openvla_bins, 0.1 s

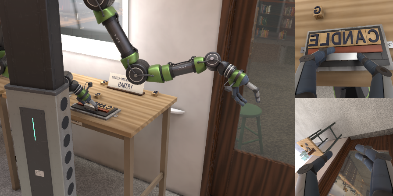R 449 11 1372, 54 81 23, -56 14 82, 57, tips 0 -38 146, 12 37 146, -12 36 147. L -324 40 1802, 23 50 83, 80 39 -46, 64, tips 0 41 145, 12 -30 146, -12 -50 147. Base. Camera 795, 3 -92 -39

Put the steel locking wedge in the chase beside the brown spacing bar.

128 128 128 128 128 128 115 128 128 128 128 128 128 128 128 128 127 130 129 128 128 128 101 128 130 129 128 127 129 128 127 128 128 128 128
